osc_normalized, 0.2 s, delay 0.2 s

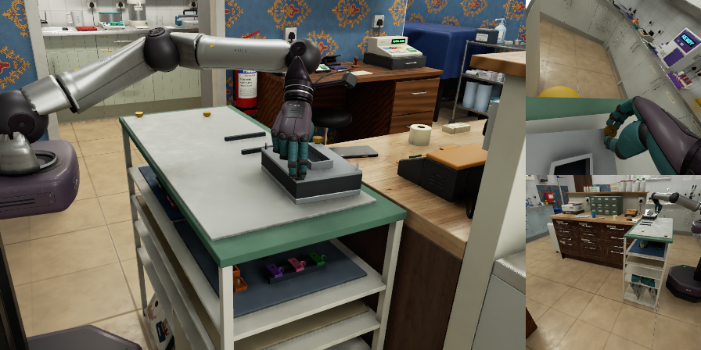R 596 -262 944, 2 0 -100, -53 -85 -1, 17, tips 14 31 124, 24 63 126, 6 63 125, -10 43 56, -22 42 51. Base. Camera 236 -1030 1294, 32 86 -40, 94 -34 2

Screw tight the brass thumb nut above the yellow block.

[0.001, -0.001, -0.003, 0.006, 0.003, -0.009, 0.94, -0.006, -0.021, 0.006, 0.001, 0.016, 0.004, 0.000, 0.010, 0.003, 0.000, 0.000, 0.000, 0.000, 0.000, 0.000, 0.000, 0.000, 0.000]
